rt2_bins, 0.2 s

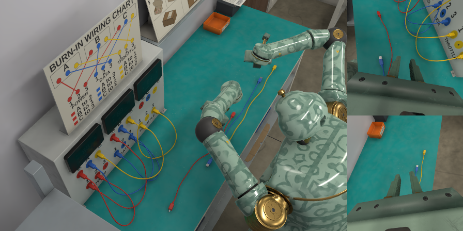R 518 -410 223, 32 -58 -75, -87 -49 0, 25. L 521 -1 123, 22 63 -74, 94 -33 0, 25. Base. Camera 60 782 1369, 38 -49 -78, -79 -61 0

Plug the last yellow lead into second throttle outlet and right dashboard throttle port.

0 128 128 128 128 128 128 198 128 128 128 128 128 128 198 121 104 111
